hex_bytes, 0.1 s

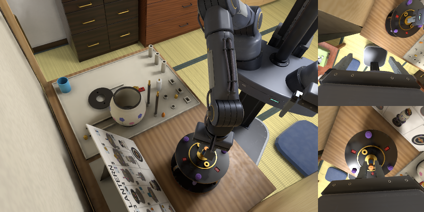R 202 693 322, 0 100 0, -95 0 30, 22. L 445 523 333, 0 100 0, -83 0 55, 110. Base. Camera 861, 5 81 58, 100 -7 0

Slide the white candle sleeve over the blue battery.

7DC823737800800800CDD800800800800800800000800800800
